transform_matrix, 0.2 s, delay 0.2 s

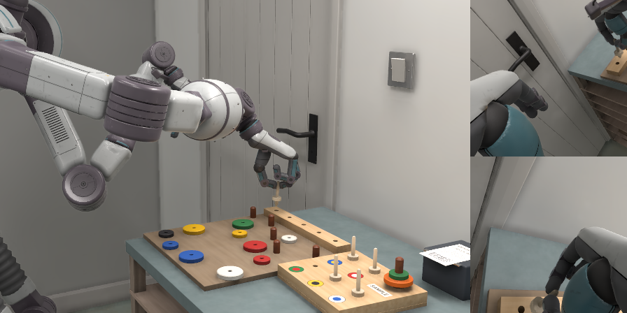R 781 -29 97, 0 -2 -100, 100 -4 0, 0, tips 24 46 133, 28 70 135, 9 53 84. L 561 218 206, 0 0 -100, -100 0 0, 119, tips 21 13 152, 30 -130 154, 6 -130 154. Base. Camera 634 -1710 571, 2 97 -22, 100 -2 0
right matrix: 0.038 0.999 0.002 0.781 0.999 -0.038 -0.015 -0.029 -0.015 0.002 -1.000 0.097; gripper: 0.000; thumb: 0.024 0.046 0.133; index: 0.028 0.070 0.135; middle: 0.009 0.053 0.084
left matrix: 0.002 -1.000 0.004 0.561 -1.000 -0.002 0.001 0.218 -0.001 -0.004 -1.000 0.206; gripper: 0.119; thumb: 0.021 0.013 0.152; index: 0.030 -0.130 0.154; middle: 0.006 -0.130 0.154
base: 0.000 0.000 0.000

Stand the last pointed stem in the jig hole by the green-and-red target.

right matrix: 0.068 0.998 0.012 0.793 0.998 -0.068 -0.017 -0.120 -0.016 0.013 -1.000 0.121; thumb: 0.025 0.050 0.131; index: 0.028 0.065 0.132; middle: 0.009 0.055 0.080
left matrix: 0.002 -1.000 0.004 0.561 -1.000 -0.002 0.002 0.217 -0.002 -0.004 -1.000 0.207
